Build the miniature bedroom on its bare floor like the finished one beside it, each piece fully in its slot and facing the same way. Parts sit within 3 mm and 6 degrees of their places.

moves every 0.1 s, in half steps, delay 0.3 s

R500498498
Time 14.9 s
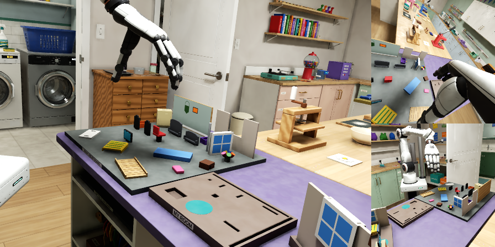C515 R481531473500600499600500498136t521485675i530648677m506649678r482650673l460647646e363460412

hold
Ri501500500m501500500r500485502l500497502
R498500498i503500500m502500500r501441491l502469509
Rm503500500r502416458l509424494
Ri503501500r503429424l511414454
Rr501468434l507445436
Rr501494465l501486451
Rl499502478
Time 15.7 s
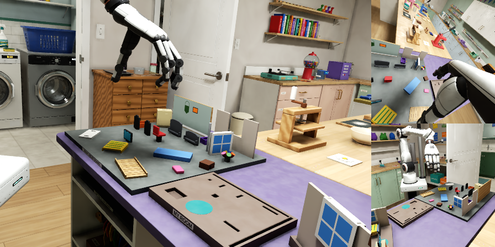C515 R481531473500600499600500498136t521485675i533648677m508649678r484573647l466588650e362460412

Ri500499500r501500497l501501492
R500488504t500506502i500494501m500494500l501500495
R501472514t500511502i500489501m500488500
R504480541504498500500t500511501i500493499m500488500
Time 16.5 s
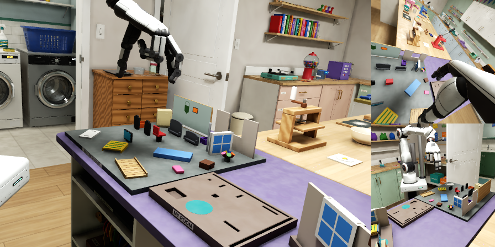C515 R482528480500600501600500499119t522496677i534635679m509637678r486557593l469555585e367460415

R509536602508494499500t500512500i500487500m500488500
R510536600510494499500t500511500i500489500m500495500
R510536600510494499500t500503500i500495500m500495500
R511536602510494499500t500503500i500497500
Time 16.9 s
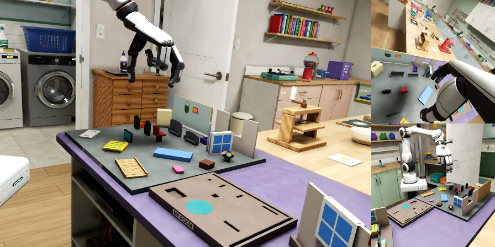C515 R485536503500600504600500504092t522509677i533623678m509622678r486557593l469555585e379460425

R511536604510494499500t500499500i500499500m500499500
R512536600510496499500t500507500i500496500m500497500r500501498l501500498
R512536600510496499500t500502500i500499500m500499500r500501500l501500500
R512534600510494499500t500505500i500497500m500497500l501500500
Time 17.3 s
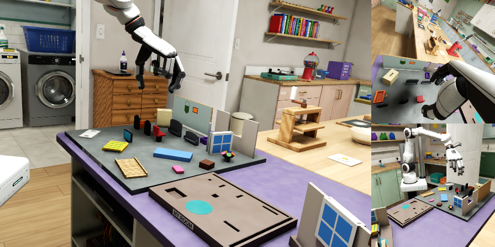C515 R488545529499599510600500508077t522516677i533615678m509615678r486557593l469555585e389463437

R512534600510494499500t500499500i500501500m501500500l500500501
R512538594510496499500r500500501
R509542589510496499500i500502500m500501500
R507540565508496499500
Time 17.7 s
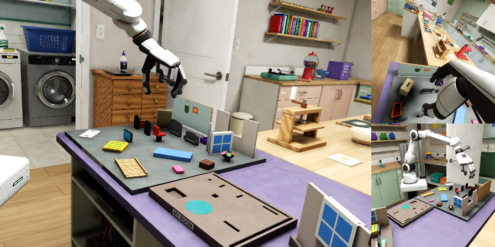C515 R490552549499599515599500512071t522520677i533612678m509613678r486557593l470555584e398469452

R505536533
R501524510
R498514500
R498506498
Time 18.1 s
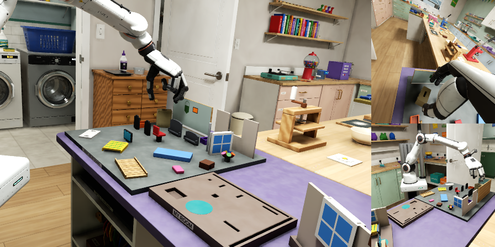C515 R492561566498598519599499515074t522519677i533614678m509614678r486557594l469555584e403476462

hold
hold
hold
hold
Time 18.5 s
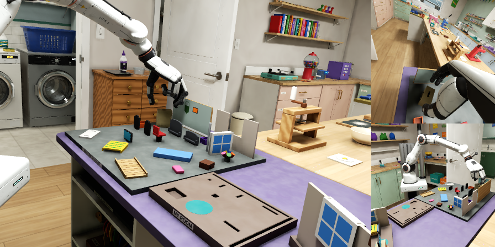C515 R492565566498598520599499515074t522519677i533614678m509614678r486557594l469555584e403477462

hold
R498494496
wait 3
R498488498
R498476498
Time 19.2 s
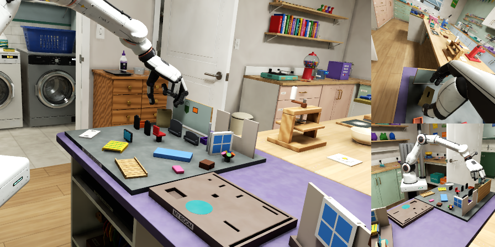C515 R492564566498598520599499515074t522519677i533614678m509614678r486557594l469555584e403476462

R498470498
R498474498
R498482500
hold
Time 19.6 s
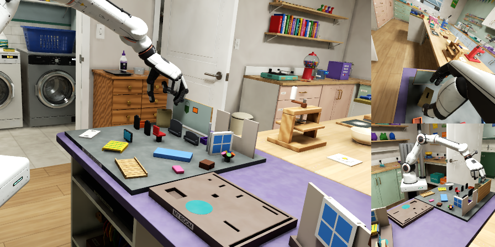C515 R492561566498598520599499515074t522519677i533614678m509614678r486557594l469555584e403476461

hold
hold
B500499500
B504494500
B512484500
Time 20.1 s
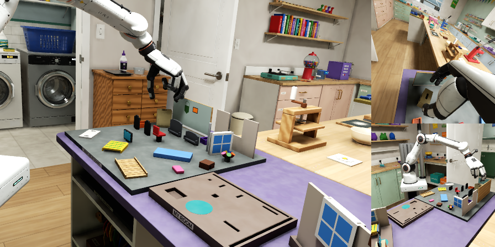C515 R492559566498598520599499515074t522519677i533614678m509614678r486557594l469555584e403476461

B521472500
B528462500
R503498494 B533456500
B535453500
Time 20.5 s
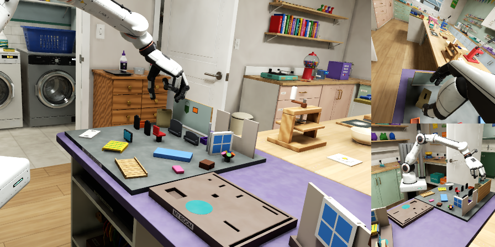C515 R495559562499598520599498515074t522519677i533614678m509614678r486557594l469555584e407475454

B535453501
B533455501
B530460500
B523468499
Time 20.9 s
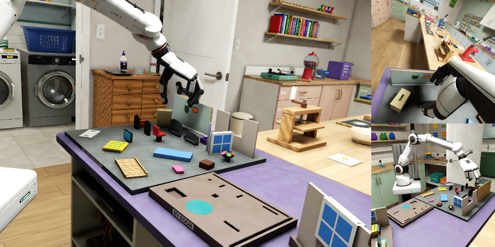C515 R510559541498598520599499515074t522519677i533614678m509614678r486557594l469555584e422475434

B516478500
B508489500
hold
hold
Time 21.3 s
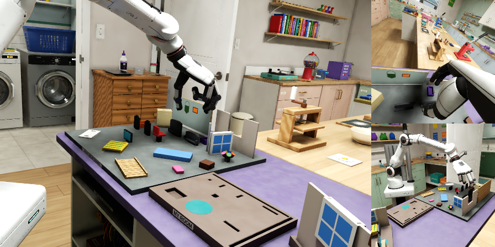C515 R521559525498598520599499515074t522519677i533614678m509614678r486557594l469555584e432476419

R498498498
hold
hold
hold
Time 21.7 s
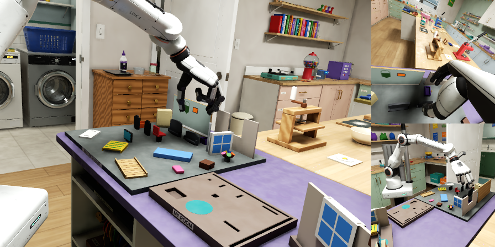C515 R522559524498598520599499515074t522519677i533614678m509614678r486557594l469555584e432476419

hold
R496482504
R489466511
R472470535
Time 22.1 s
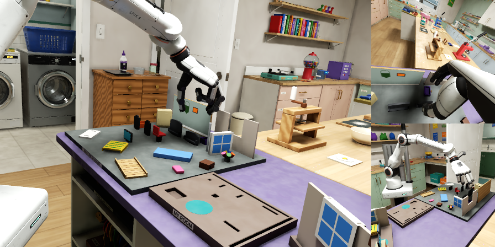C515 R522559524498598520599499515074t522519677i533614678m509614678r486557594l469555584e432476419

R455488562
R444504579
R444508579
R444508579
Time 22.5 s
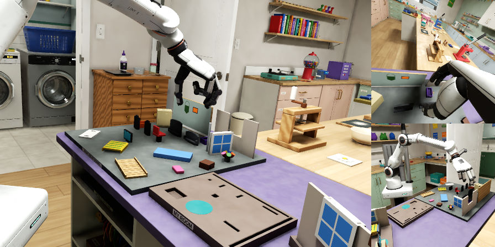C515 R517554532498598520599499515074t522519677i533614678m509614678r486557594l469555584e431477422

R444508577
R441510580
R444512579
R453518565
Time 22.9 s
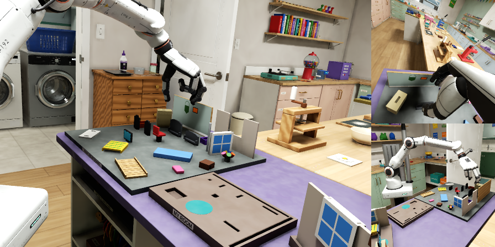C515 R505556549498598520599499514074t522519677i533614678m509614678r486557594l469555584e430485434

R462524552
R477526530
R491524511
R498514502
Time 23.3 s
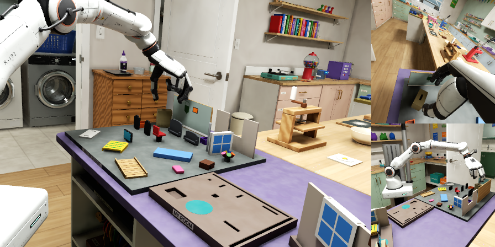C515 R494560564498598519599499514074t522519677i533614678m509614678r486557594l469555584e428496445

R498508498
hold
hold
hold
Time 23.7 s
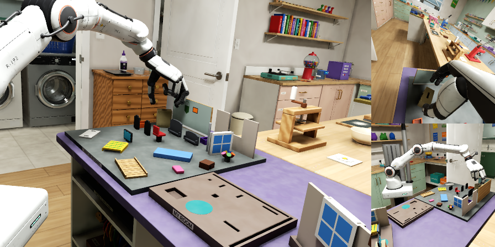C515 R493564566498598520599499515074t522519677i533614678m509614678r486557594l469555584e427498446

R500514498
R500532498
R500542498
R500536498
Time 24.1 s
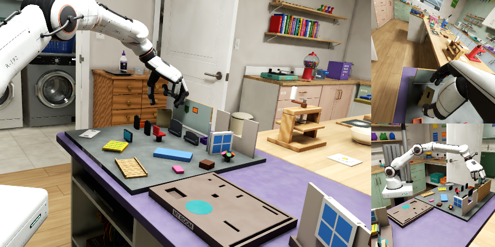C515 R493565566498598520599499515074t522519677i533614678m509614678r486557594l469555584e427498446

R498520498
R498504498
hold
Rt500503500i500497500m500497500
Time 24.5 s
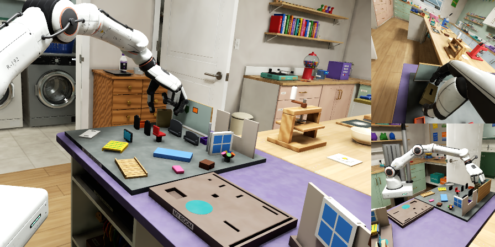C515 R493573566498598520599499515074t522519677i533614678m509614678r486557594l469555584e428499447

Rt500505500i500495500m500495500
Rm500495500
Rt500505500i500495500m500495500
Rt500504500i500495500m500495500
Rt500504500i500495500m500495500
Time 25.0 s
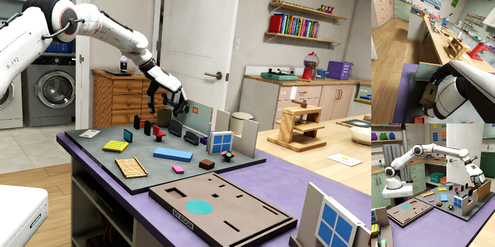C515 R493573566498598520599499515066t522523677i533610678m509610678r486557594l469555584e428499447

Rt499504500i500495500m500495500
Rt499504500i500495500m500495500
Rt500501500i500499500m500499500
Rt501508499i500498500m500497499r500500498l501500499
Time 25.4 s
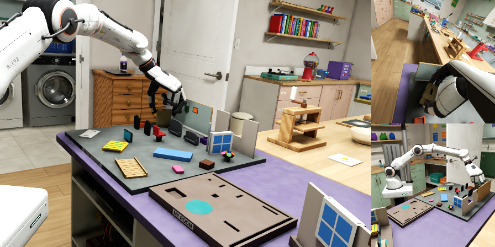C515 R493573566498598520599499515057t522526677i533605678m509605678r486557594l469555584e428499447

Rt501516497i499495499m500494498r500500496l501501496
Rt501520496i499491498m500491497r500500496
R500496498r500500496l501501496
R500484498t501519496i499489498m500489497r500500496l501501496
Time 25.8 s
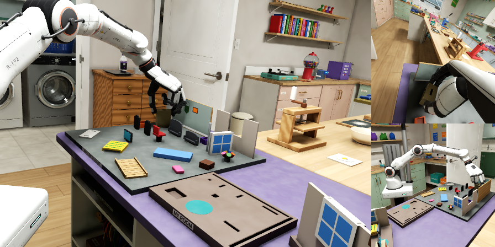C515 R493573566498598520599499515055t522527677i534603678m509603678r486557593l470555584e428499447

R498468498r500500496
R498462498r500501496l500501497
R498468498r500501496l500501497
R500478498
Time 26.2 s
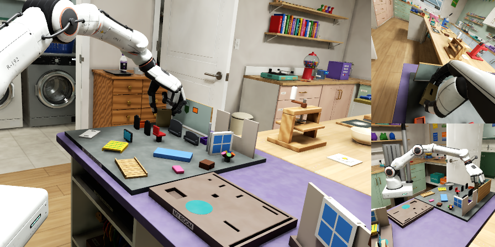C515 R493571566498598520599499514053t522529676i533603678m509603678r486557587l470557578e427499446

R500486498t502520496r499501496l500501497
hold
hold
Rr500502498l500501499
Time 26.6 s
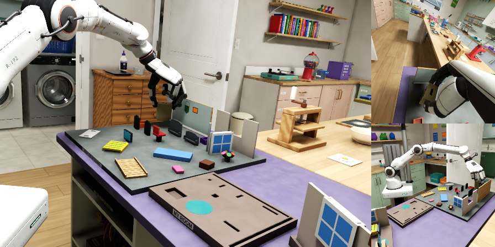C515 R493566566498598520599499515053t521528676i533602678m509602678r486558583l470558575e427498446

hold
R498494498
R498476496500498498500
R501456488500494498500
R504444462502484500500
R509448435502474500500
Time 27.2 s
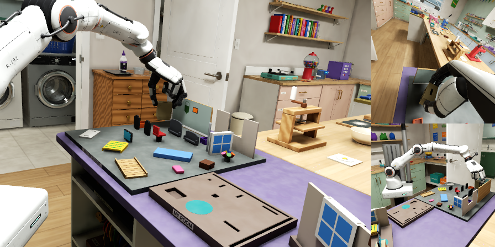C515 R493565566498598520599499515053t522529676i533602678m509602678r486560579l469560572e427498446

R511466415500468500500
R510488408500464502500
R510500407500462502500
R512498407500464500500
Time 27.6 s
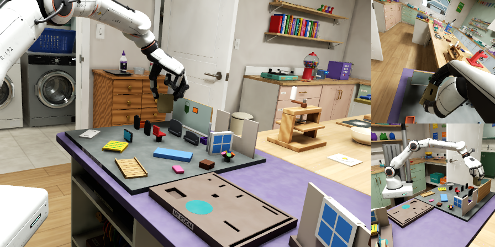C515 R494554557497598520596497529053t522529676i533602678m509602678r486560579l469560572e427482432

R512498409500464500500
R511498417500466502500
R511498419500468502500
R511498419500468502500
